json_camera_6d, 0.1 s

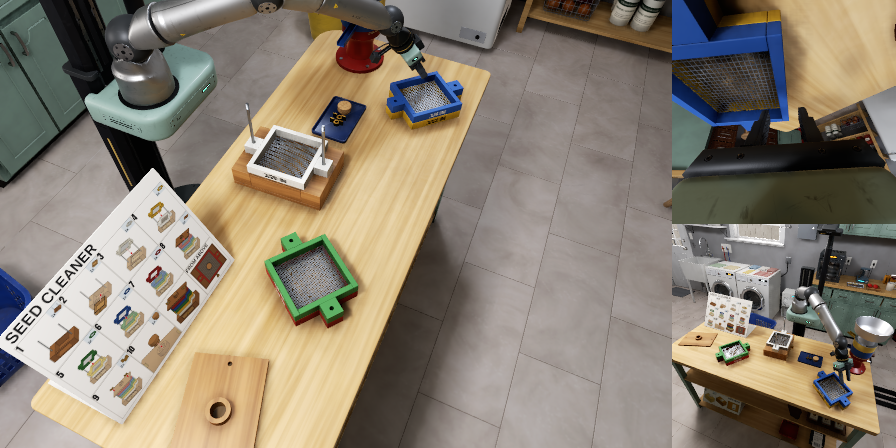R 252 -467 1517, 49 33 81, -36 -76 53, 40. Base. Camera 1052, 1 -57 -82
{"arm": {"position": [0.252, -0.467, 1.517], "rotation": [-0.791, 0.556, 0.256, -0.364, -0.763, 0.534], "gripper": 0.040}, "base": [0.000, 0.000, 0.000]}

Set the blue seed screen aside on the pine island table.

{"arm": {"position": [0.252, -0.462, 1.524], "rotation": [-0.791, 0.556, 0.256, -0.364, -0.763, 0.534], "gripper": 0.040}, "base": [0.000, 0.000, 0.000]}
